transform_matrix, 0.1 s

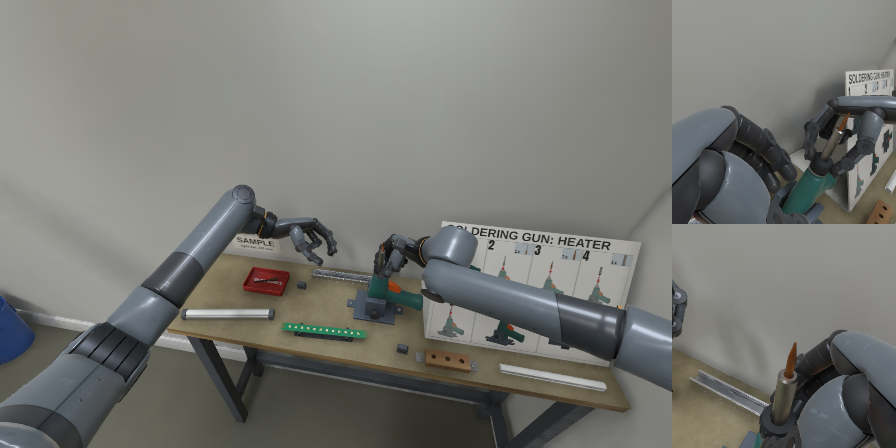R 647 -4 164, -7 46 -88, 99 14 -1, 24, tips 16 26 123, 25 67 125, 6 65 124, -13 40 66. L 626 134 205, -40 -72 -57, -87 49 -1, 28, tips 17 -25 124, 25 -69 125, 6 -69 125, -13 -40 66. Base. Camera 135 16 708, 76 14 -63, 18 -98 0
right matrix: -0.117 0.991 -0.072 0.647 0.877 0.137 0.461 -0.004 0.467 -0.009 -0.884 0.164; gripper: 0.024; thumb: 0.016 0.026 0.123; index: 0.025 0.067 0.125; middle: 0.006 0.065 0.124; ring: -0.013 0.040 0.066
left matrix: -0.286 -0.871 -0.399 0.626 -0.493 0.491 -0.718 0.134 0.822 -0.009 -0.570 0.205; gripper: 0.028; thumb: 0.017 -0.025 0.124; index: 0.025 -0.069 0.125; middle: 0.006 -0.069 0.125; ring: -0.013 -0.040 0.066
base: 0.000 0.000 0.000

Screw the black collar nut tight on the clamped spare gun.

right matrix: 0.190 0.978 0.090 0.647 0.864 -0.210 0.458 -0.004 0.467 -0.009 -0.884 0.163; gripper: 0.008; thumb: 0.020 0.054 0.114; index: 0.024 0.054 0.121; middle: 0.006 0.052 0.119; ring: -0.013 0.040 0.063
left matrix: -0.287 -0.871 -0.399 0.626 -0.493 0.491 -0.718 0.133 0.822 -0.009 -0.570 0.205; gripper: 0.027; index: 0.026 -0.069 0.125; middle: 0.006 -0.068 0.125
base: 0.000 0.000 -0.001
